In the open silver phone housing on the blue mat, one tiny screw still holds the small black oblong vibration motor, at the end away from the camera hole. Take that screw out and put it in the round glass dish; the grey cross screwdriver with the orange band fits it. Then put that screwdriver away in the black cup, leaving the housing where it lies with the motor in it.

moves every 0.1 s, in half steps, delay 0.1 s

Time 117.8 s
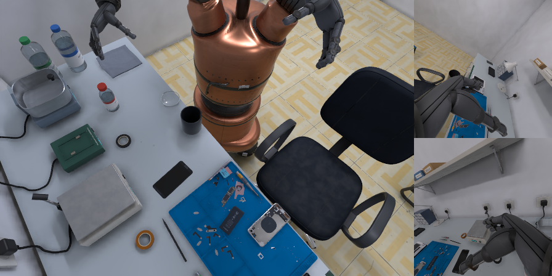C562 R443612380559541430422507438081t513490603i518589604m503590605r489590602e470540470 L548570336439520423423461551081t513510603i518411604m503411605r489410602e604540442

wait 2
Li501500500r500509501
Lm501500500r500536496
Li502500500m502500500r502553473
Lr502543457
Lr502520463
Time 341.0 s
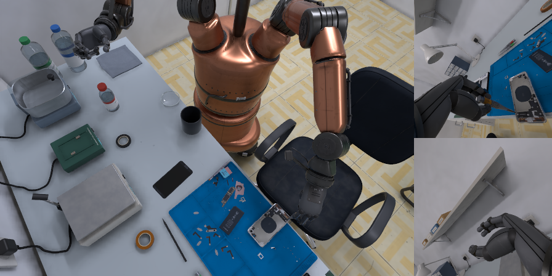C562 R438601362549484414413487453030t513518605i520560605m505560605r491534555e464564463 L570668280500598481538518591006t507470602i518453605m505451606r492474562e580598382

L508502508494584501500
L510504512490574500500
L508504510494546501500
L505502505498516500500
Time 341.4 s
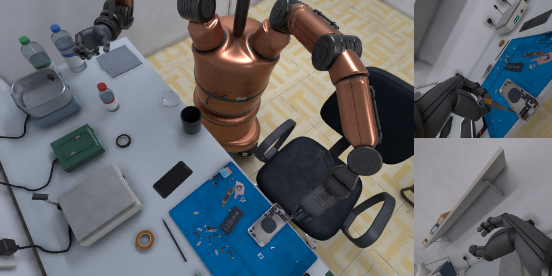C562 R438601362549485414413487453030t513518605i520560605m505560605r491534555e464564463 L571667281488597480583521552006t507470602i518453605m505451606r492474562e592614375

hold
hold
hold
hold
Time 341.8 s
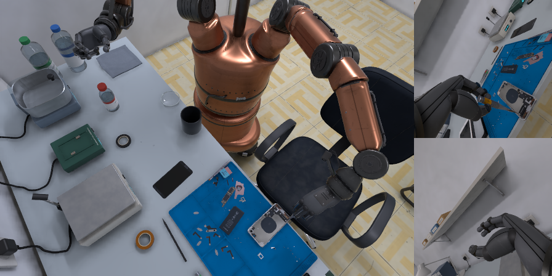C562 R438601362549484414413487453030t513518605i520560605m505560605r491534555e464564463 L571667282487597480587521545006t507470602i518453605m505451606r492474562e593618375

hold
L500502500
L500504500
L500504500
hold
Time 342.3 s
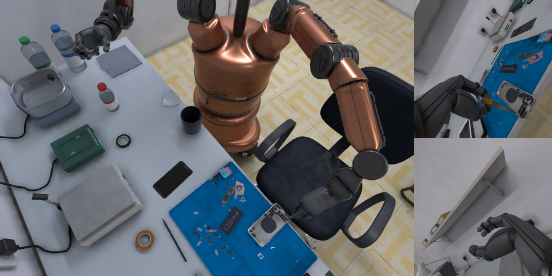C562 R438601362549484414413487453030t513518605i520560605m505560605r491534555e464564463 L571668282487597480587521545006t507470602i518453605m505451606r492474562e593618374

L500502500
L500504500
hold
hold
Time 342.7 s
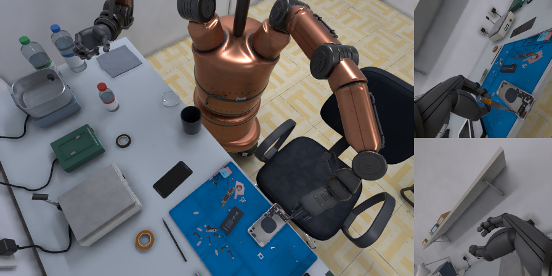C562 R438601362549484414413487453030t513518605i520560605m505560605r491534555e464564463 L571668282487597480587521545005t507470602i518453605m505451606r492474562e593619374

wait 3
L500498500
L500494500
hold
L500498502
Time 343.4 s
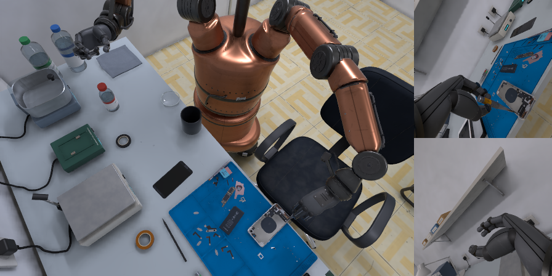C562 R438601362549485414413487453030t513518605i520560605m505560605r491534555e464564463 L571668282487597480587521546006t507470602i518453605m505451606r492474562e593619374

hold
hold
L500500500
L500504500
hold
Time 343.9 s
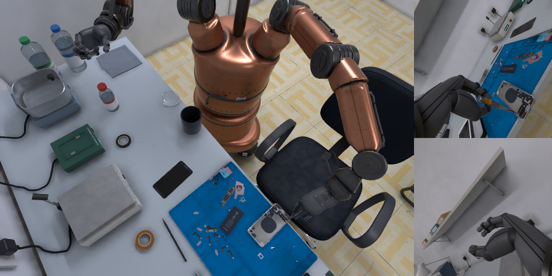C562 R438601362549484414413487453030t513518605i520560605m505560605r491534555e464564463 L571668282487597480587521545006t507470602i518453605m505451606r492474562e593618375

L502502500
hold
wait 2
L500498500
L500494500
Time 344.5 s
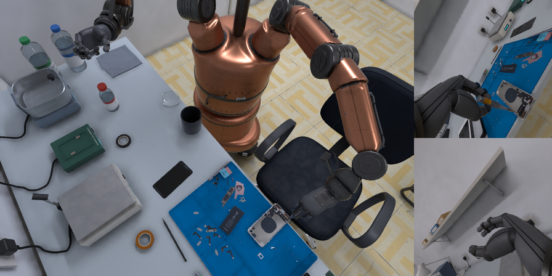C562 R438601362549484414413487453030t513518605i520560605m505560605r491534555e464564463 L571668282487597480587521545005t507470602i518453605m505451606r492474562e593619374

hold
hold
hold
L500500500
L500502500
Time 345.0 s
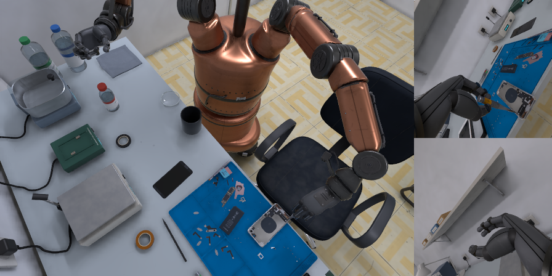C562 R438601362549484414413487453030t513518605i520560605m505560605r491534555e464564463 L571668282487597480587521545006t507470602i518453605m505451606r492474562e593618374

L500504500
hold
hold
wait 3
L499502496506480501500
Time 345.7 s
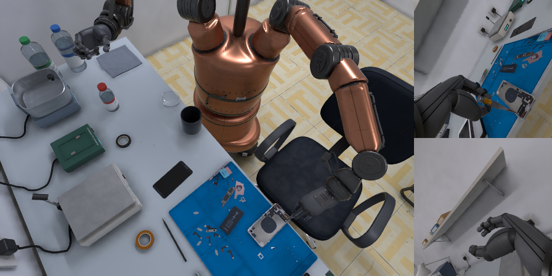C562 R438601362549484414413487453030t513518605i520560605m505560605r491534555e464564463 L571668282487597480587521545005t507470602i518453605m505451606r492474562e593619374

L498502489512462501500
L498500491510456500500
L497500495504456499500
L498502500500458500500
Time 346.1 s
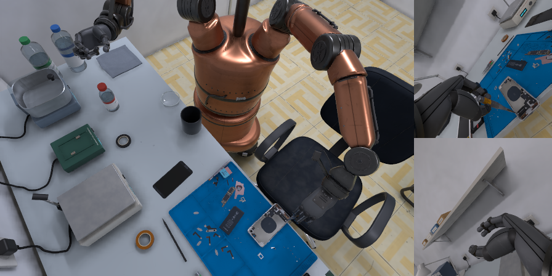C562 R438601362549484414413487453030t513518605i520560605m505560605r491534555e464564463 L571668280491598483571518568005t507470602i518453605m505451606r492474562e591612376

L500500502500460500500
L500500502500464500500
L498502500500466500500
L498502500500466500500
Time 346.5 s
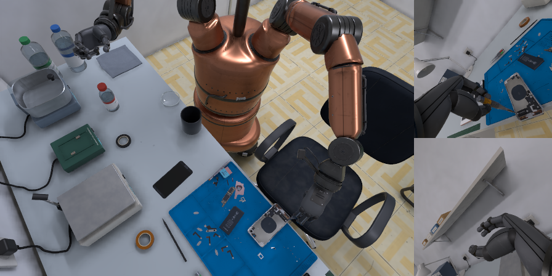C562 R438601362549484414413487453030t513518605i520560605m505560605r491534555e464564463 L571668280496598481549518585005t507470602i518453605m505451606r492474562e587601380

L498502500500468498500
L498502500500470498500
L498502500500472500500
L498502500500472500500
